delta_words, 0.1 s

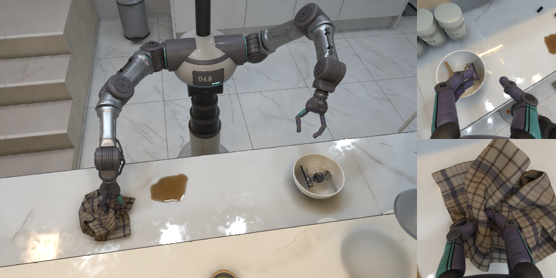R -281 848 411, -8 89 -44, -100 -6 4, 1, tips 0 -10 97, 8 2 98, -8 3 97. L 276 672 563, -26 77 -58, -91 0 41, 34, tips 0 23 96, 8 -22 96, -8 -22 96. Camera 863, 0 78 62, 100 0 0

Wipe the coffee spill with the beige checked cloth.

R down 1 tipaway 0 close 1t500528480i500477484m500477485 L right 0t500500500i500500500m500500500
